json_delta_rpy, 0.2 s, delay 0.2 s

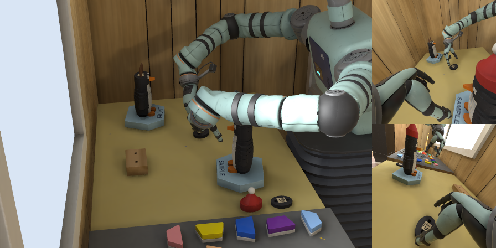R 483 -85 55, -39 22 -90, 50 87 -1, 50, tips 13 -4 104, 13 82 105, 6 36 62. L 490 198 152, -39 -32 -87, -64 77 0, 44, tips 13 0 104, 13 -77 105, 5 -36 62. Base. Camera 625 1424 805, -6 -89 -45, -100 8 -2

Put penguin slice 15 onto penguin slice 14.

{"right": {"position": {"x": -0.1, "y": -1.2, "z": -1.3}, "rotation": {"roll": 1.0, "pitch": 1.4, "yaw": -10.2}, "grip": 0.62}}
